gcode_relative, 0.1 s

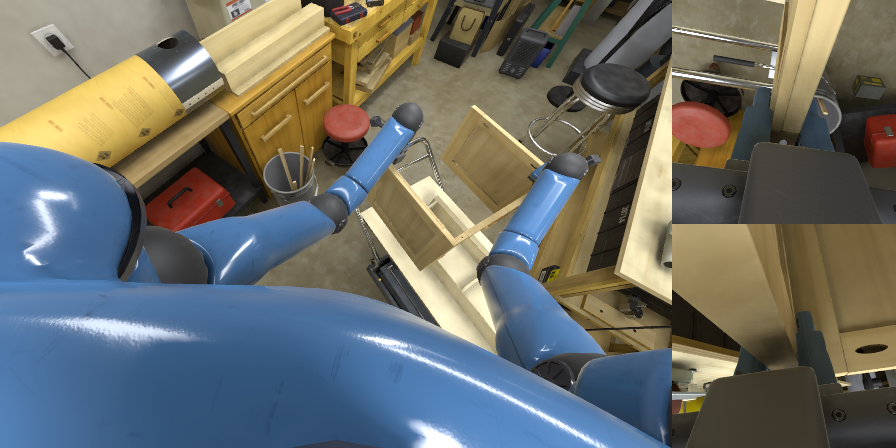R 686 -507 921, 41 -39 -82, 69 72 0, 22. L 638 7 921, 11 13 -98, -72 69 1, 22. Base. Camera 91 16 1570, 40 12 -91, 28 -96 0

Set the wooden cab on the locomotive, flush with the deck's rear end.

T1 G91 G1 X0.9 Y0.2 Z-8.1 A0.0 B0.0 C0.0 S0.0
T2 G91 G1 X0.0 Y-0.1 Z-7.2 A0.0 B0.0 C0.0 S0.0
